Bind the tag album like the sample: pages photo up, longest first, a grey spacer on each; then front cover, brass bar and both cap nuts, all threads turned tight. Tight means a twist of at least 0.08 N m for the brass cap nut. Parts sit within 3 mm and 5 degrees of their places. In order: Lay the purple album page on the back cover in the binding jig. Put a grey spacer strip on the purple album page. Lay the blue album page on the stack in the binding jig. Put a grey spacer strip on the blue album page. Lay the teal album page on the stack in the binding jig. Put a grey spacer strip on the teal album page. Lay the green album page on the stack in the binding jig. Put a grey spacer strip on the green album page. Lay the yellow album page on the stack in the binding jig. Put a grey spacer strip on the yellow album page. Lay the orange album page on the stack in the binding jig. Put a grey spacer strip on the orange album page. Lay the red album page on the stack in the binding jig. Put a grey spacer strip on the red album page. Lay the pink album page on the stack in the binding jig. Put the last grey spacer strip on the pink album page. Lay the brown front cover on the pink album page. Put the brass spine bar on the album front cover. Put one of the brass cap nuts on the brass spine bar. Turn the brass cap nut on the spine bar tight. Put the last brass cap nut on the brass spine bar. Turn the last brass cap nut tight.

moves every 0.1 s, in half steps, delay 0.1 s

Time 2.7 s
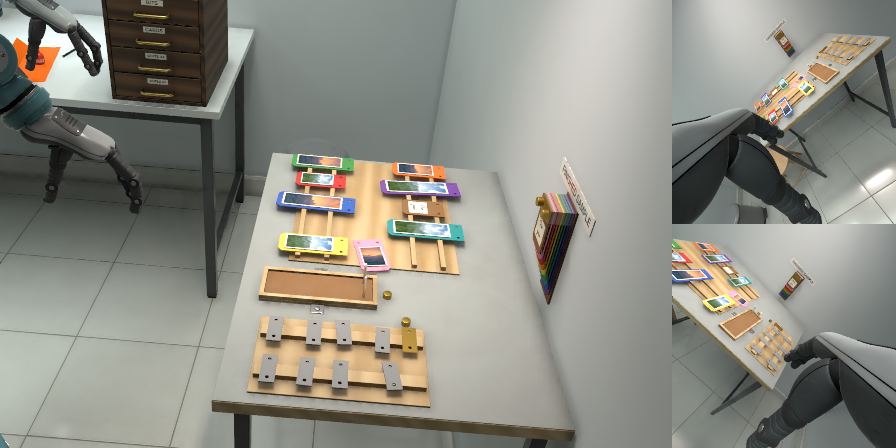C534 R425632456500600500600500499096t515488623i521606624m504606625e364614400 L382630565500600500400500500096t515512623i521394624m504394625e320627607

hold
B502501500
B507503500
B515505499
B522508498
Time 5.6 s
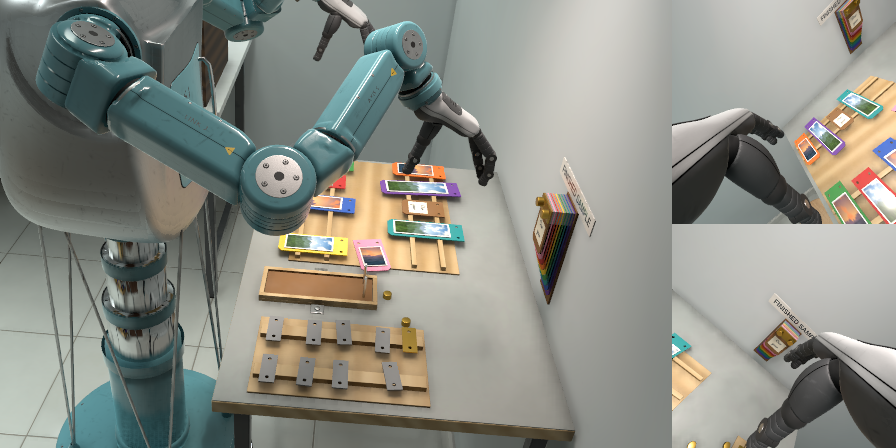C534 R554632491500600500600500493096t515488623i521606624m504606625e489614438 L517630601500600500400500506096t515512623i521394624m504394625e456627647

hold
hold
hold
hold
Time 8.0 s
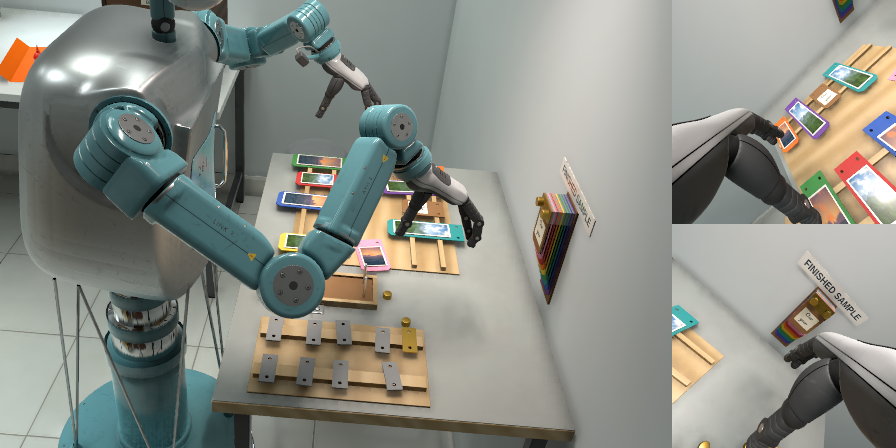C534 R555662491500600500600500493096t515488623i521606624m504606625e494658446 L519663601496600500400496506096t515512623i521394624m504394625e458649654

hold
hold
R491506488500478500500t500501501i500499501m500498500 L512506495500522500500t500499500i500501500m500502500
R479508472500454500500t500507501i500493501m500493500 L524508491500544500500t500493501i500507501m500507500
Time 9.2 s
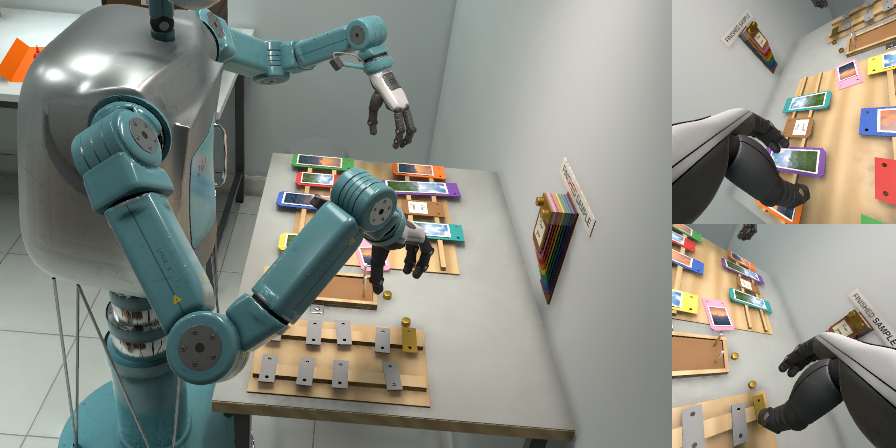C534 R534669465502600501572498569059t516512625i521584626m504587625e470662417 L543670593497600501434497575059t515488625i521416626m504413625e473653646

R445532428500446500500e440496465 L559538479499552497500
R449542433500446500500 L555544481499552497500
R455552442499446502500 L549548484499552497500
R462558450499446502500 L540552487498550499500
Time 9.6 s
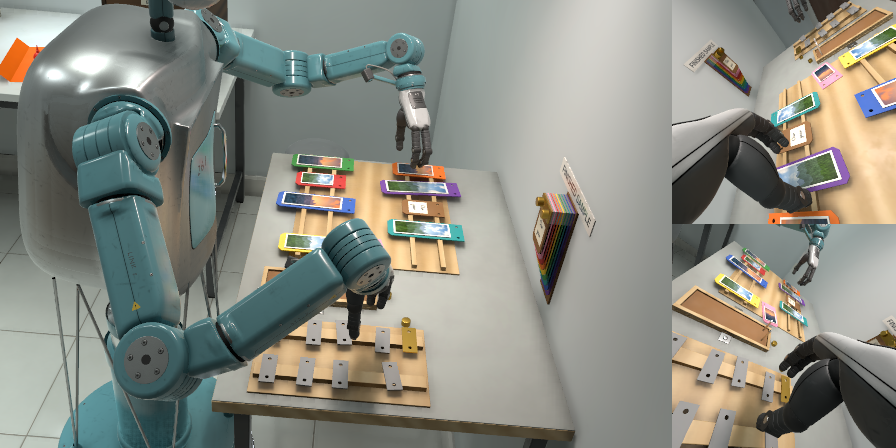C534 R523676450501600502539498592064t515508625i521586626m504586625e456661408 L555679588499600501467499594064t515492625i521414626m504413625e487655634

R471556462500452500500 L529548489498542499500
R479548472500462500500 L520540493499534497500
R487534483500478500500 L513530498501520498500
R492522490 L507520500
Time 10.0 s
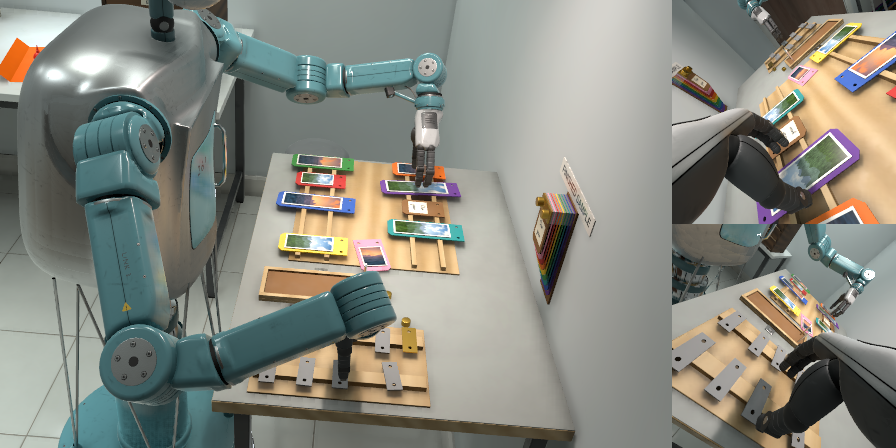C534 R517687442500600503508497600064t515507625i521586626m504586625e452661407 L561688586499600499496501600064t515493625i521414626m504413625e496654624

R496512495
hold
L500500500
hold
L500504500
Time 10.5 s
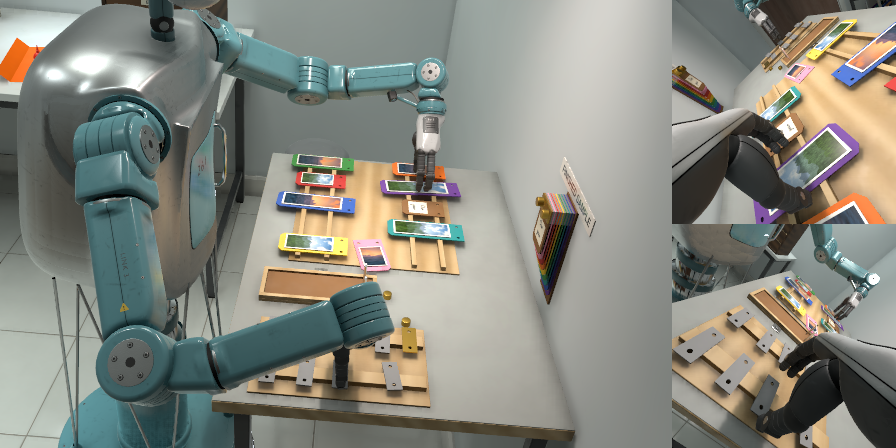C534 R516690442500600503507497600064t515507625i521586626m504586625e451661407 L562690586499600500497500600064t515493625i521414626m504413625e497654623

L500518500
L500530500
L500530500
L500522500
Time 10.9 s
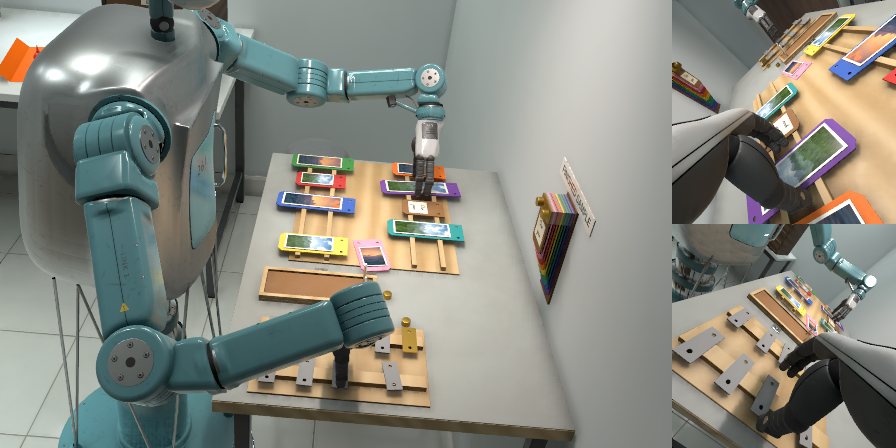C534 R516690442500600503507497600064t515507625i521586626m504586625e451661407 L562694586499600500497500600064t515493625i521414626m504413625e497655622

L500512500
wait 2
Lt500498500i500501500m500503500
Lt500496500i500504500m500505500
Lm500505500
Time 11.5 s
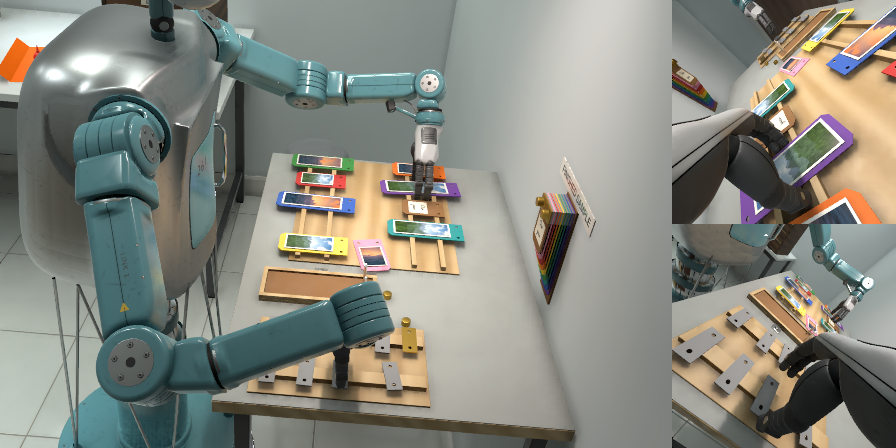C534 R516689442500600503507497600064t515507625i521586626m504586625e451661407 L562696586499600500497500600064t515492625i521414626m504414625e496656622

Lt500496500i500504500m500505500
Lt500497500i500504500
Lt500500499i500500499m500501500
L500498500t500497500i500501500
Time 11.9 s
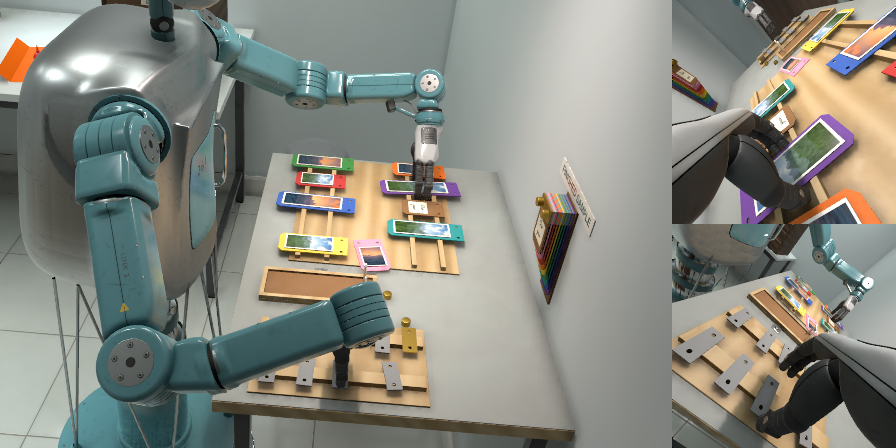C534 R516689442500600503507497600064t515507625i521586626m504586625e451661407 L562696586499600500497500600056t515489625i521418626m504419626e496656622

L500488500
L498476496t500495500i500503500m500502500
L488468481
L478468462498502499500
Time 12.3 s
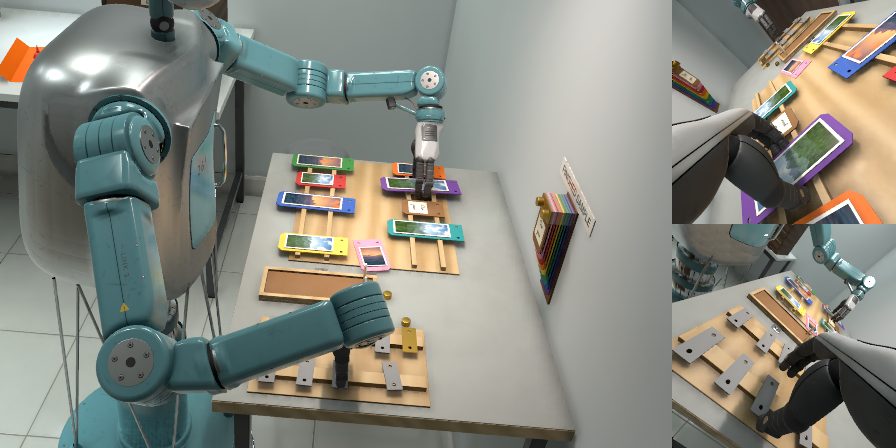C534 R516689442500600503507497600064t515507625i521586626m504586625e451661407 L562694586500600500497500600056t515489625i521418626m504418626e496655622

L462476438
L451486418500502500500
L444492409
L443492407499504502500
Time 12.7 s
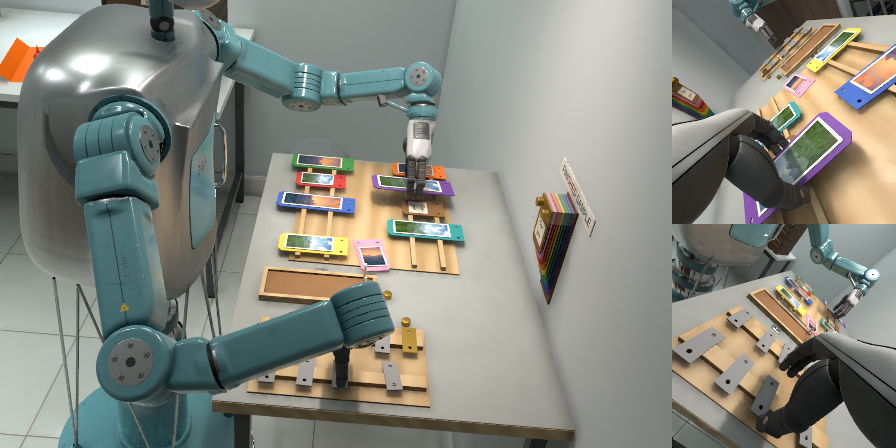C534 R516689442500600503507497600064t515507625i521586626m504586625e451661407 L554689573500600500498500600055t515489625i521419625m504419626e494659623

L442490408
L443490407
L445490408500502500500
L442492408
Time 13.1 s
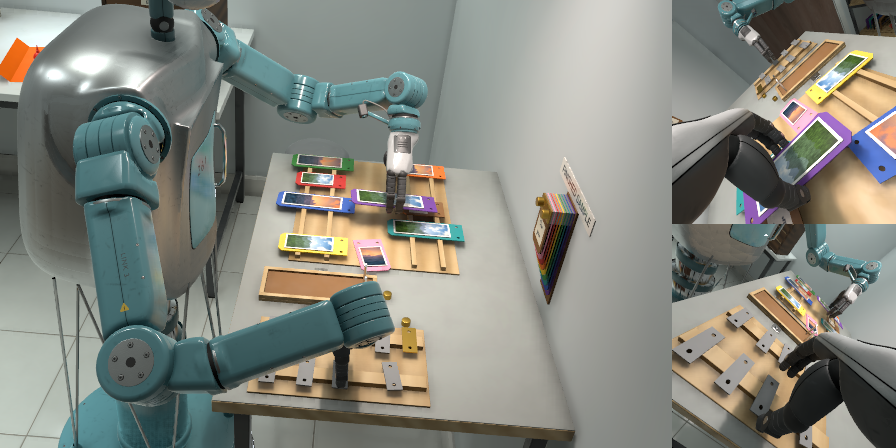C534 R516689442500600503507497600064t515507625i521586626m504586625e451661407 L542686553500600500500500600055t515489625i521419625m504419626e493664618

L442492408499504502500
L443490407
L443490407
L442490408500502500500
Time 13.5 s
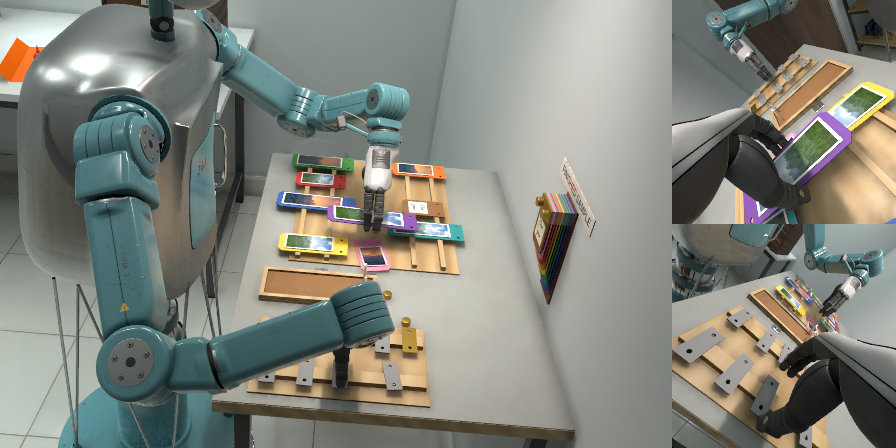C534 R516689442500600503507497600064t515507625i521586626m504586625e451661407 L530685533499600500502500600055t515489625i521419625m504419626e495667608

L444490409500504500500
L445492408e512500440
L446494410498502499500e515492446
L449498417
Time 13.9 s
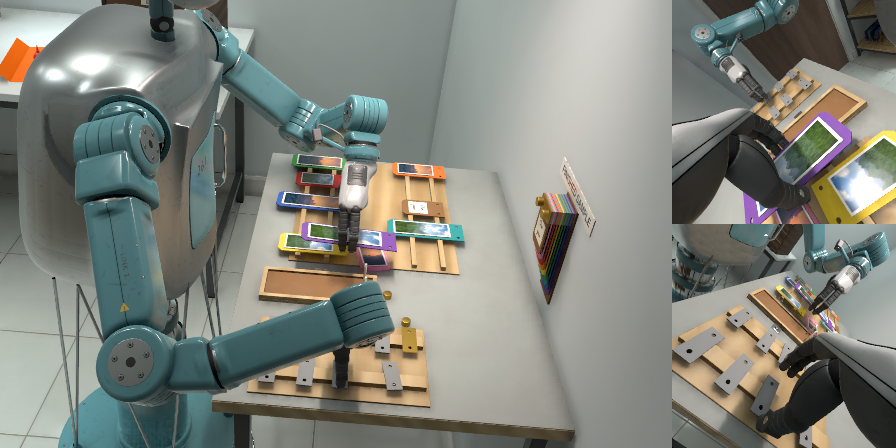C534 R516690442500600502507498600064t515507625i521586626m504586625e451661407 L517683513499600501503499600055t515489625i521419625m504419626e497668595

L459500432499502502500
L468502449499504502500
L480508467
L490512485
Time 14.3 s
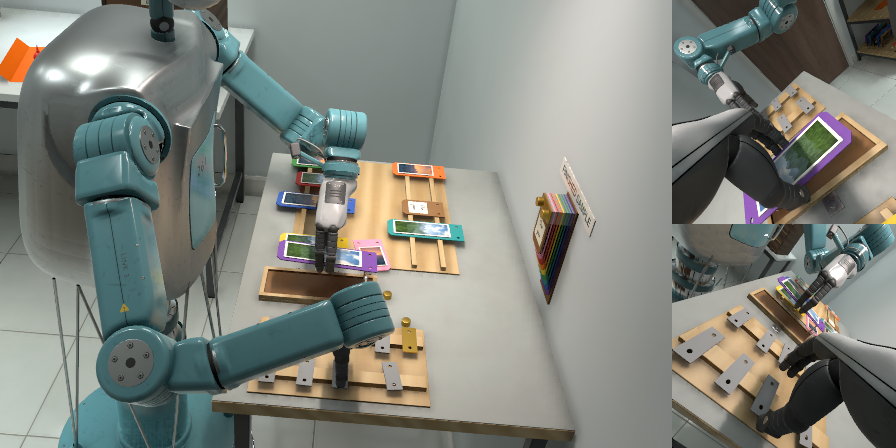C534 R516689442500600503507497600064t515507625i521586626m504586625e451661407 L508683498499600501505499600055t515489625i521419625m504419626e498667583

L496508495
L500504500
hold
hold
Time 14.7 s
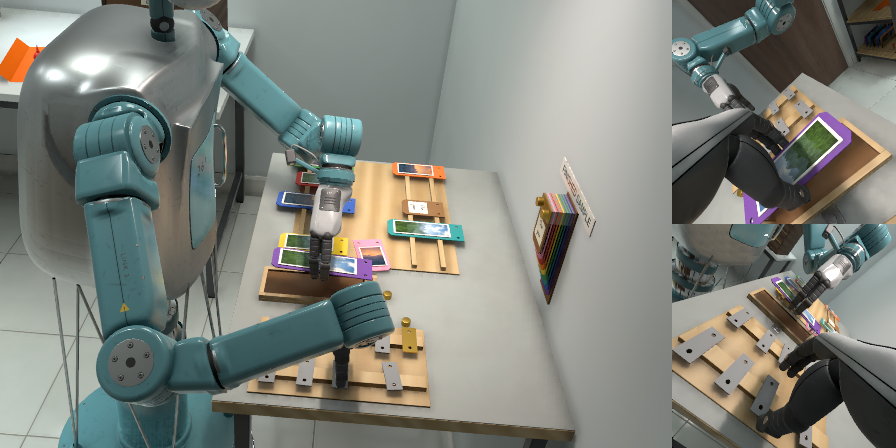C534 R516689442500600503507497600064t515507625i521586626m504586625e451661407 L507684496499600500506500600055t515489625i521419625m504419626e498668582

L500496500
L500494500
hold
L503500499
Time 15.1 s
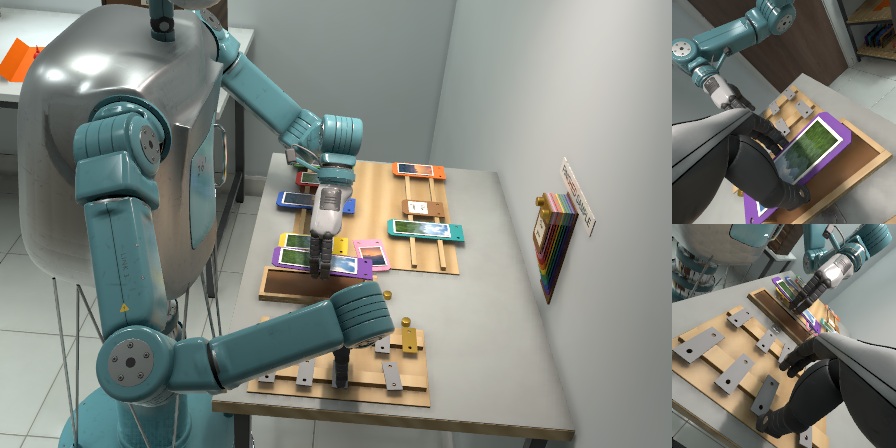C534 R516690442500600503507497600064t515507625i521586626m504586625e451661407 L507684496499600500506500600055t515489625i521419625m504419626e498668582

L503504499
L500506500
L500506500
L500506500
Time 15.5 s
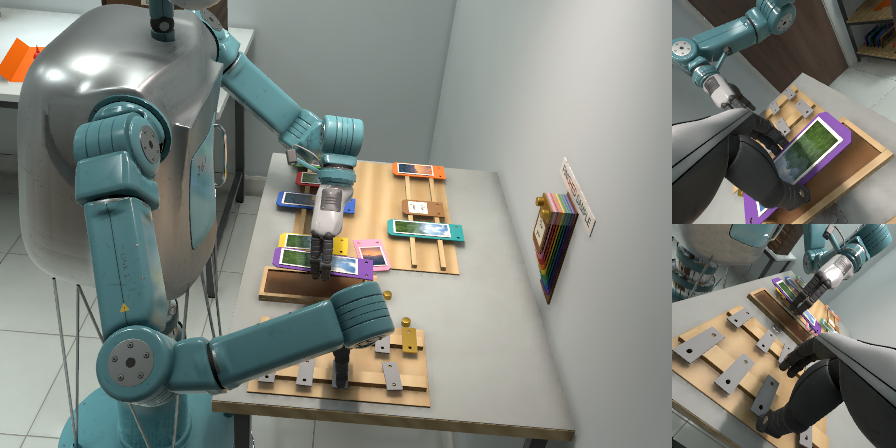C534 R516690442500600503507497600064t515507625i521586626m504586625e451661407 L507684496499600500506500600055t515489625i521419625m504419626e498668582

hold
hold
hold
R481500501 L500504500
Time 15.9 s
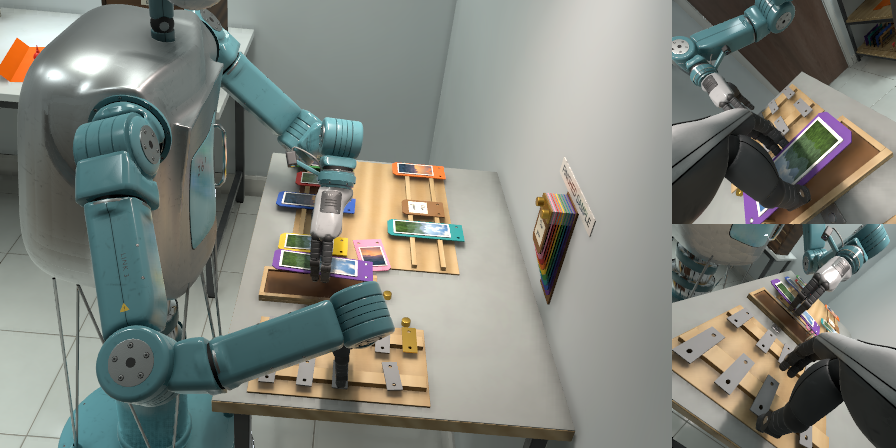C534 R516690442500600503507497600064t515507625i521586626m504586625e451661407 L507685496499600500506500600055t515489625i521419625m504419626e497668582

R461500503499502502500 L500510500
R450500503 L500516500
R445500503500502500500 L500520500
R457502503 L500522500
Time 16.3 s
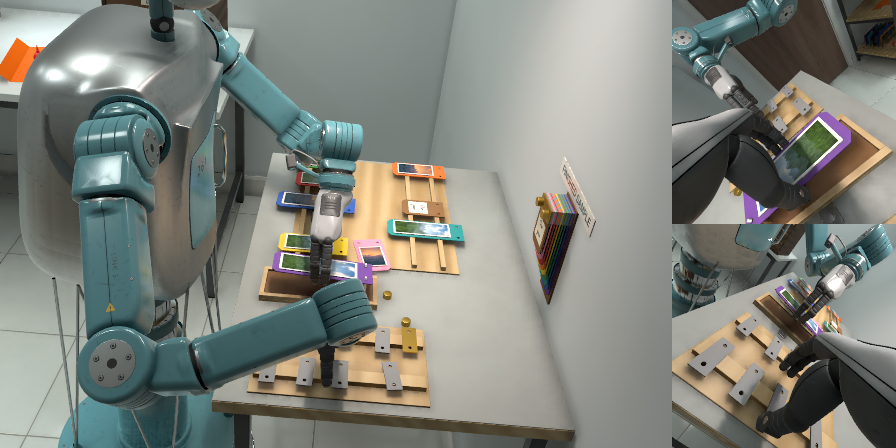C534 R509689442500600502508498600064t515507625i521586626m504586625e445660405 L507687496499600500506500600055t515489625i521419625m504419626e497669583

R471502502 L499520502
L500520500
R496500500 L500520500
L500518500
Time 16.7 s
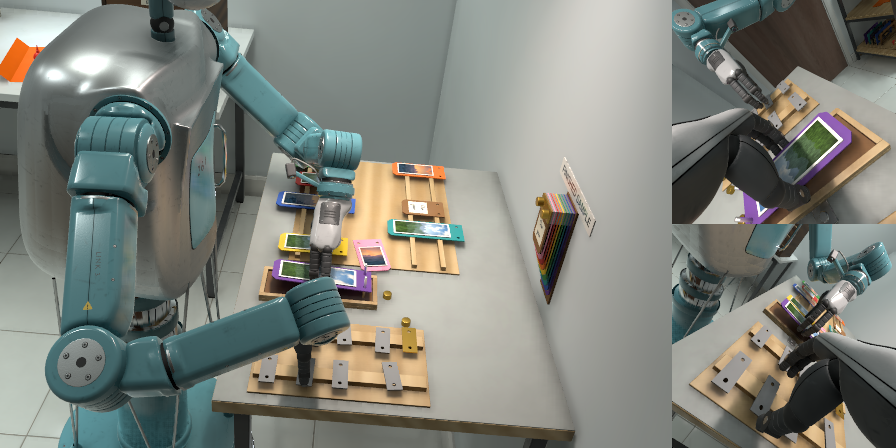C534 R503690442500600502509498600064t515507625i521586626m504586625e438659403 L507692496499600500506500600055t515489625i521419625m504419626e495671584

R500500500 L500514500t500497500i500501500
Lt500499500m500501500
Lt500501500i500499500m500499500
L501502503t500501500i500498500m500498500
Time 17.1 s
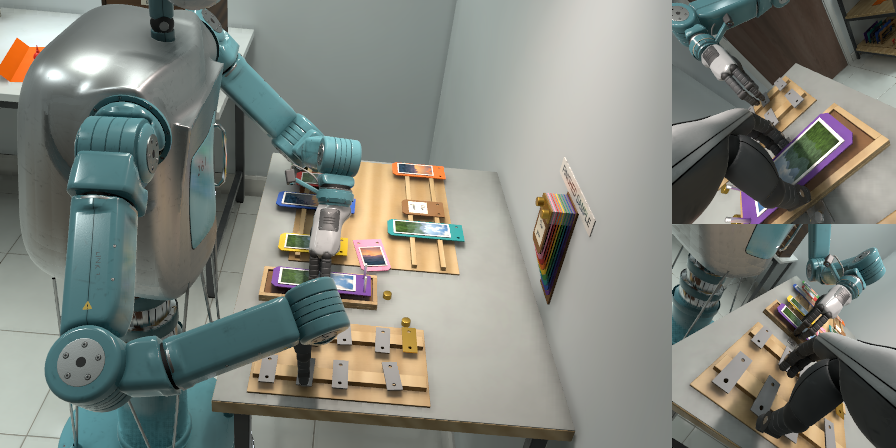C534 R503690442500600502508498600064t515507625i521586626m504586625e437659403 L507694496499600500506500600055t515489625i521419625m504419625e494672584

Lt500502500i500497500m500497500
L500502500t500502500i500497500m500496500
Lt500504500i500497500m500495501
Lt500502500m500494501
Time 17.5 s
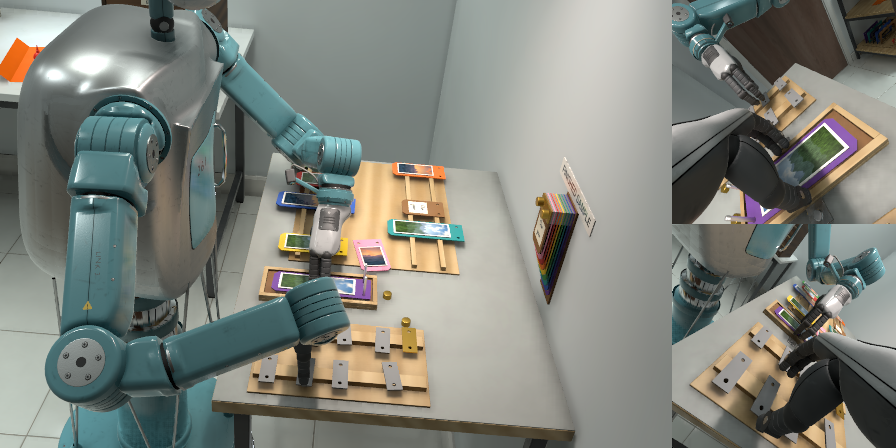C534 R503690442500600502508498600064t515507625i521586626m504586625e438659403 L507694496499600500506500600059t515491625i521416625m504418625e494672584

L500502500i500498500
Lm500495501
Lm500495501
hold
L500500500
L500486500m500495501
L500466500m500496500
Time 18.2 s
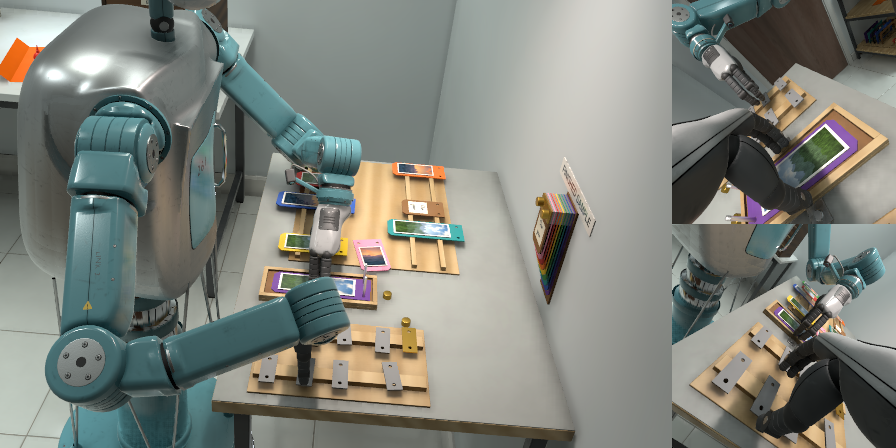C534 R503690442500600502508498600064t515507625i521586626m504586625e438659403 L507694496499600500506500600065t515493625i521414625m504413626e494672584

L501444498m500500499
L500434507m500503499
L499448541
L498474575
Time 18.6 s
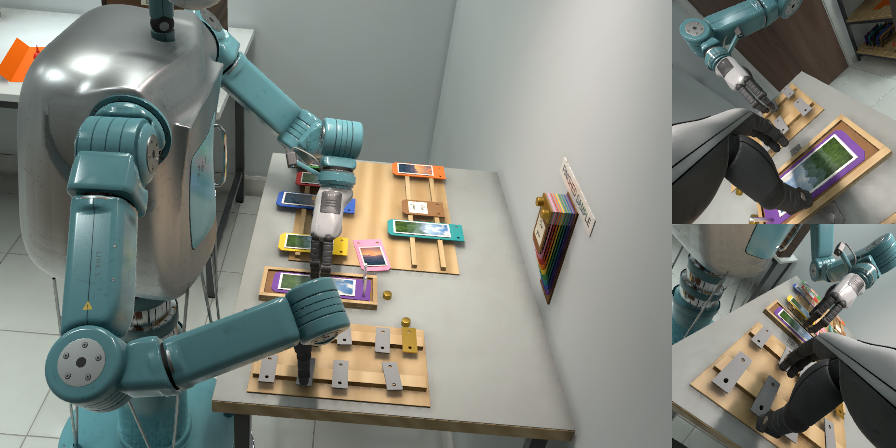C534 R503690442500600502508498600064t515507625i521586626m504586625e438659403 L507684497499600500506500600066t515493625i521414625m504411626e498668583

L496494595500502500500
L495502599
L496508597
L496512597
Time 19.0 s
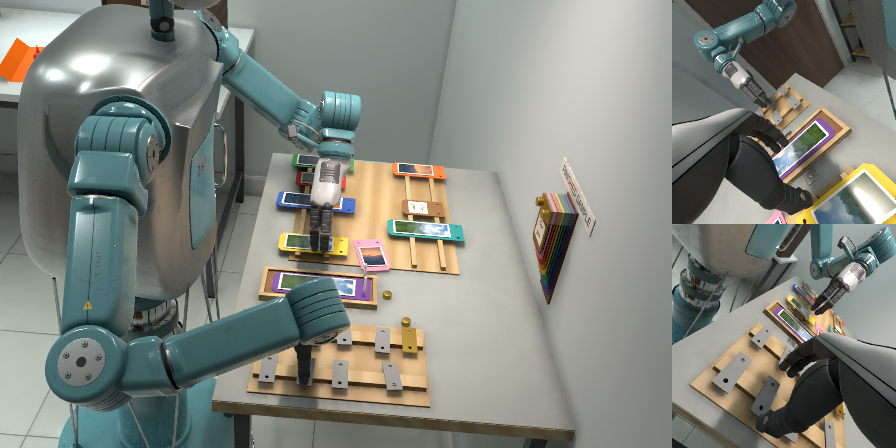C534 R503690442500600502508498600064t515507625i521586626m504586625e438659403 L507681515500600500506500600065t515493625i521414625m504413625e496669599

L495514599502502501500
L497514600
L498516598
L496516597
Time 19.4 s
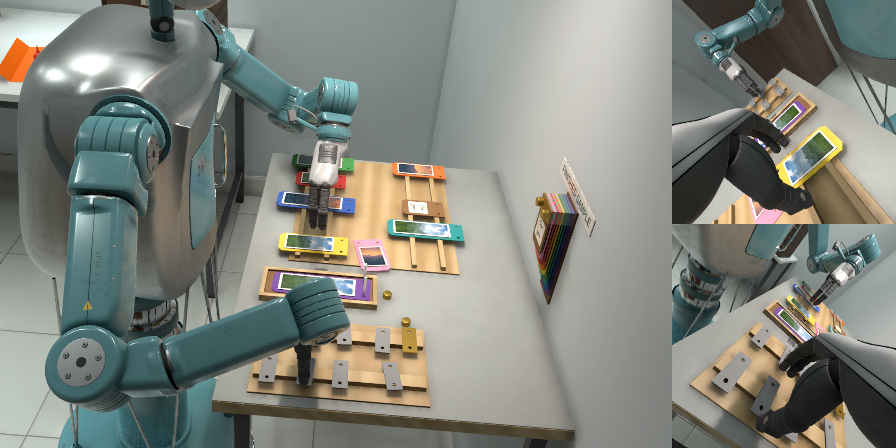C534 R503690442500600502508498600064t515507625i521586626m504586625e438659403 L506683537500600500507500600065t515493625i521414625m504413625e488669619

L497514593500502500500e440482579
L497514589
L498514575502502501500
L499512557
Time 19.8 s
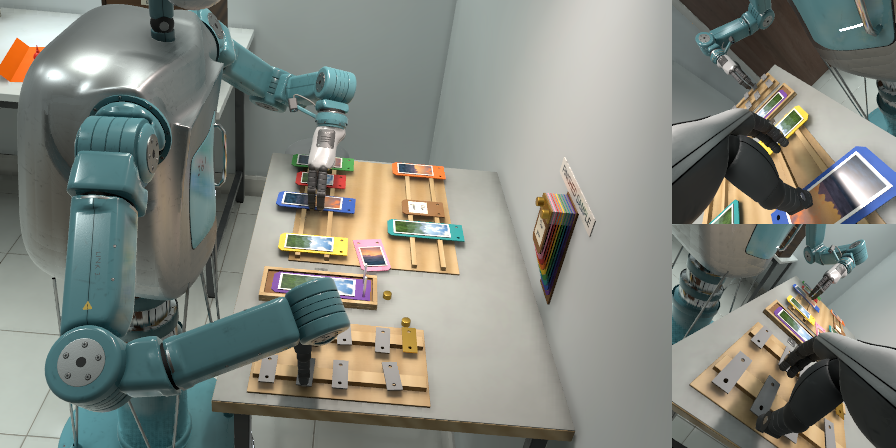C534 R503690442500600502508498600064t515507625i521586626m504586625e437659403 L505686557500600499508501600065t515493625i521414625m504413625e475664637

L499516534
L499518513
L500512504
hold
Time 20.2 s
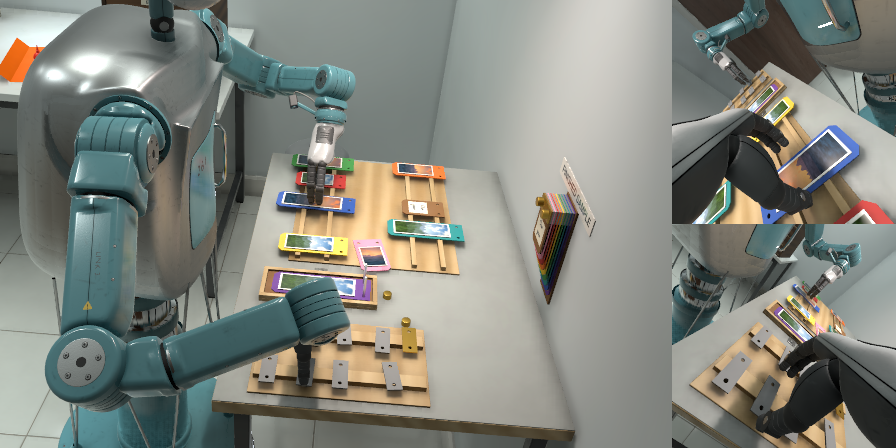C534 R503690442500600502508498600064t515507625i521586626m504586625e438659403 L505690565500600500509500600065t515493625i521414625m504413625e469661643

hold
hold
R497518501
R497534501500502500500
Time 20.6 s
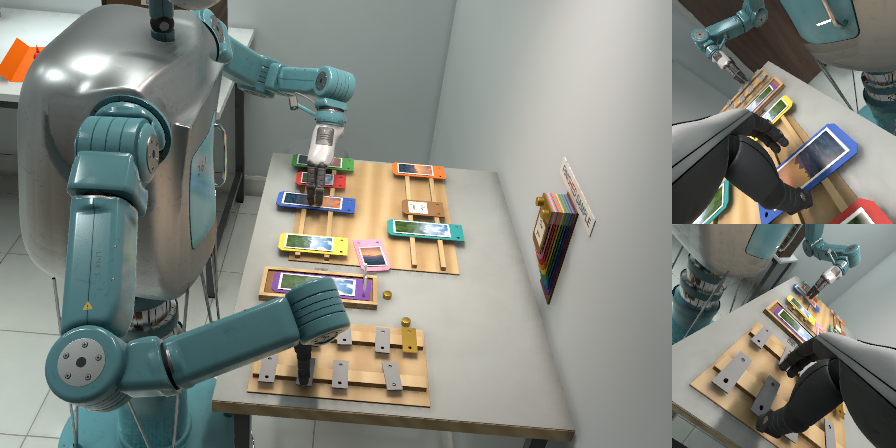C534 R503690442500600502508498600064t515507625i521586626m504586625e438659403 L505690566500600500509500600065t515493625i521414625m504413625e468661643

R497532501
R500522500
R500512500
hold
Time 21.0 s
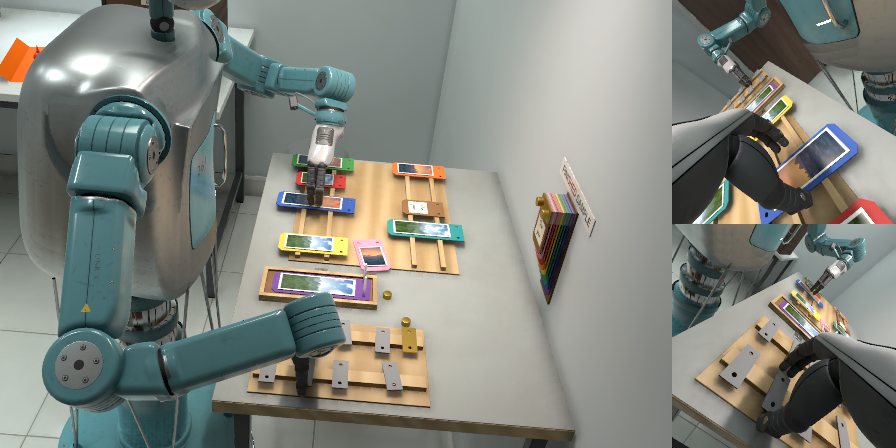C534 R502696443500600502509498600064t515507625i521586626m504586625e436661404 L505690566500600500509500600065t515493625i521414625m504413625e468661643

hold
Rt501502500i500499500m500497500
Rt501504500i500497500m500495500
Rm500495500
Rt500503500i500497500m500495500
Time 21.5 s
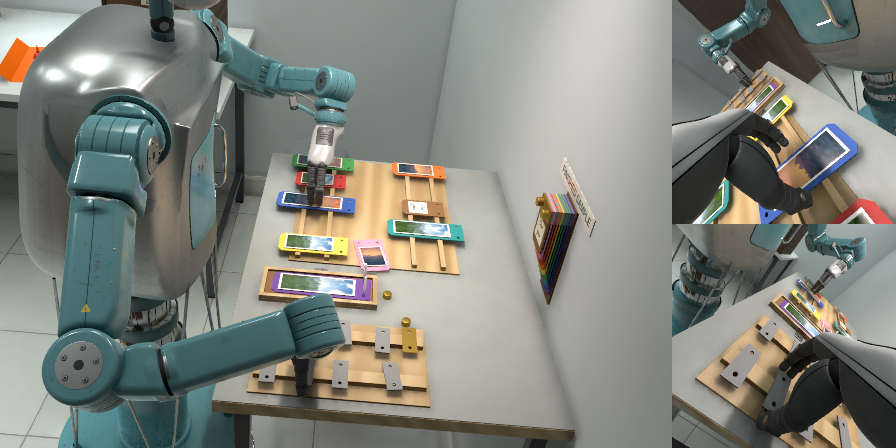C534 R502696443500600502509498600060t515509625i521585626m504583625e436662404 L505690566500600500509500600065t515493625i521414625m504413625e468661643

Rt500504500i500496500
Rt500499500m500499500
Rt500501500i500500499
Rt500503500i500500499m500498500
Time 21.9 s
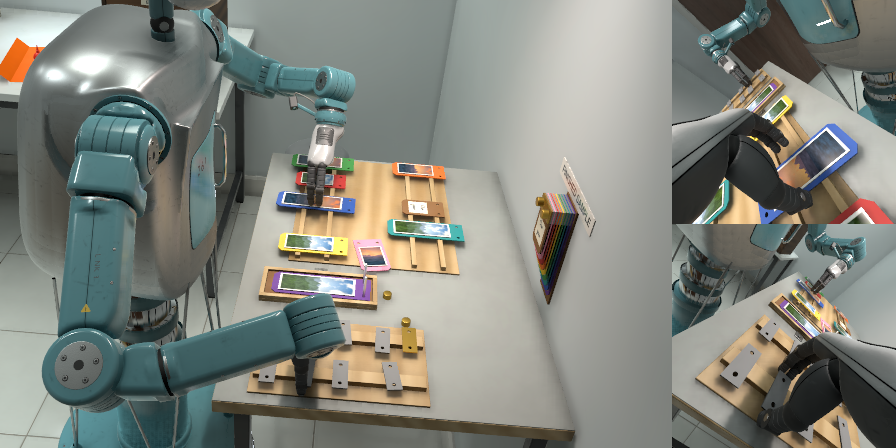C534 R502696443500600502509498600056t515510625i521581626m504581626e436662404 L505690566500600500509500600065t515493625i521414625m504413625e468661643

R500498500
R500490500t500504499i500498500
R501478503m500497499
R506468513
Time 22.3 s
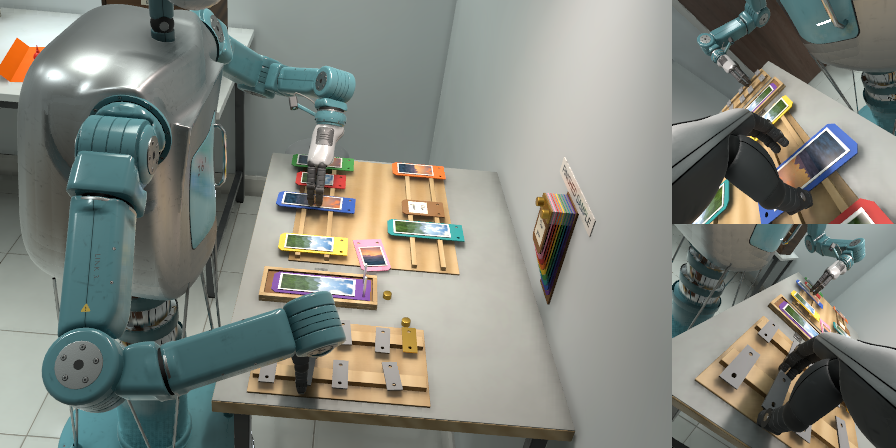C534 R502695443500600502509498600055t516511624i521582625m504581626e436661404 L505690566500600500509500600065t515493625i521414625m504413625e468661643

R515464530500498500500t500504500i500498500
R527468553
R535476571e563522527
R539482581500498500500e571528537
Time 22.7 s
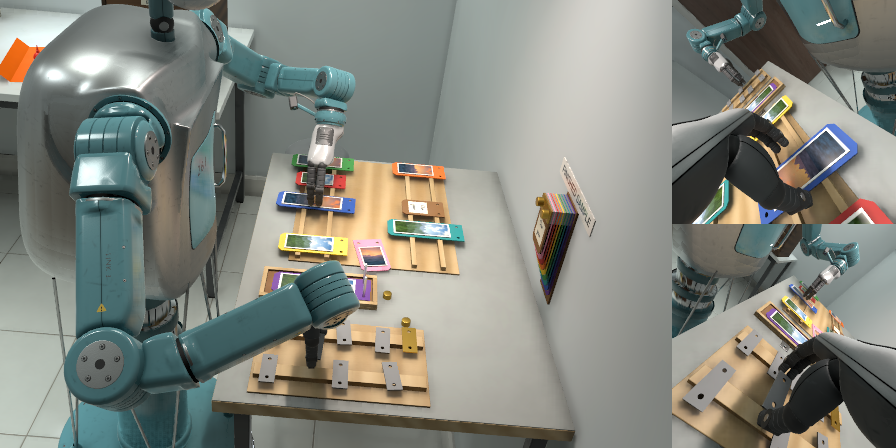C534 R506688451500600502508498600055t516511624i521581625m504580625e442661405 L505690566500600500509500600065t515493625i521414625m504413625e468661643

R539482583
R539482583
R541482584503498499500
R540484586
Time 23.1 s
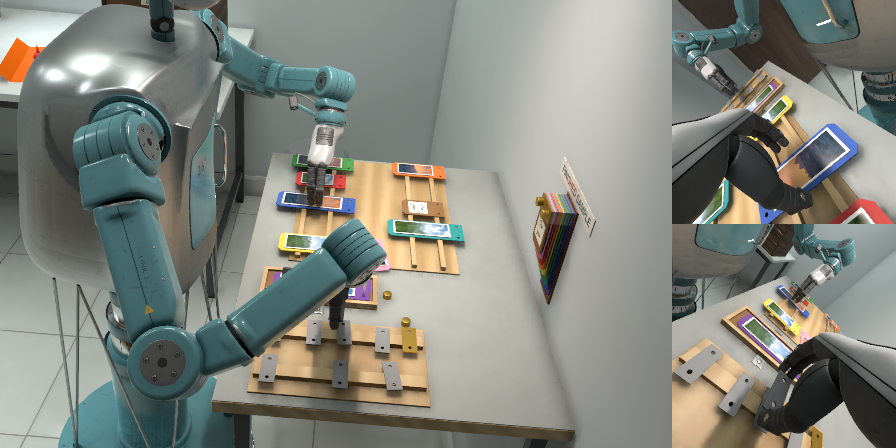C534 R515684469500600502507498600055t516511624i521581625m504580625e458666413 L505690566500600500509500600065t515493625i521414625m504413625e469661643

R538488585
R539494581500498500500
R535498574
R529502561
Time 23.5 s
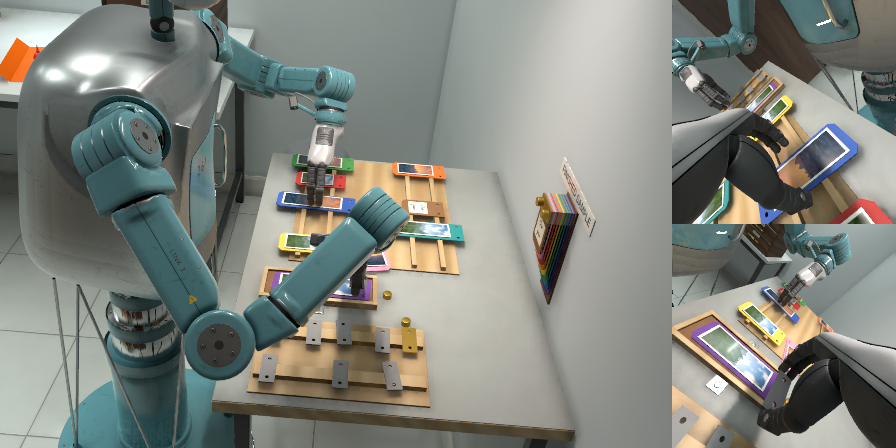C534 R523682487499600502506498600055t516511624i521581625m504580625e473668425 L505690566500600500509500600065t515493625i521414625m504413625e469661643

R521506547501498498500
R513512526
R506514510
R502510501
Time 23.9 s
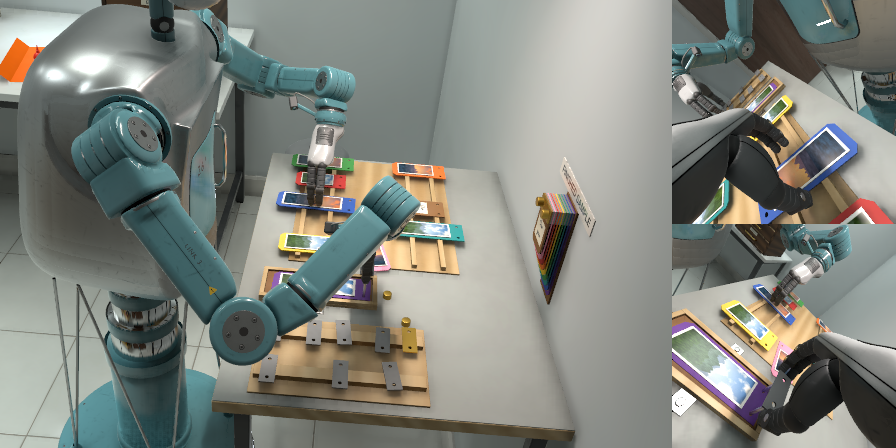C534 R527684495499600502505498600055t516511624i521581625m504580625e479668433 L505690566500600500509500600065t515493625i521414625m504413625e469661643

R500504500
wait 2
R498502499
R496504500500496500500
R497506501
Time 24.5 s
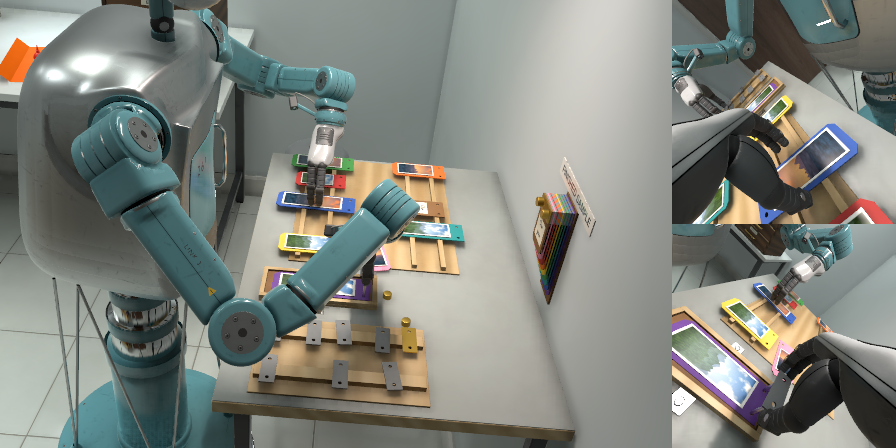C534 R527685495500600502505498600055t516511624i521581625m504580625e479669433 L505690566500600500509500600065t515493625i521414625m504413625e468661643

R500506500
R500506500
R500506500
Rt499504500
